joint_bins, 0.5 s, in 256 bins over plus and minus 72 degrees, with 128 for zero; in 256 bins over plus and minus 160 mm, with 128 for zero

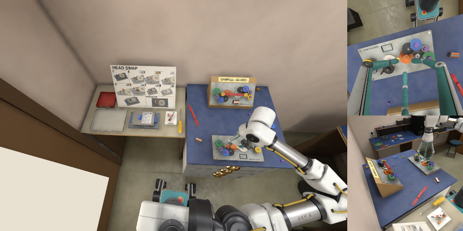R joints 105 75 -83 136 104 -101 12, 420 -312 92, 0 -1 -100, 64 77 -1, 43, tips 0 -28 199, 24 14 199, -24 14 200. Torso joints 297. Base. Camera 109 -2 908, 47 7 -88, 13 -99 -1

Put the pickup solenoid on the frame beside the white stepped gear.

124 98 130 128 127 132 136 63 128 128 128 128 128 128 128 128 128 128 128 128 128
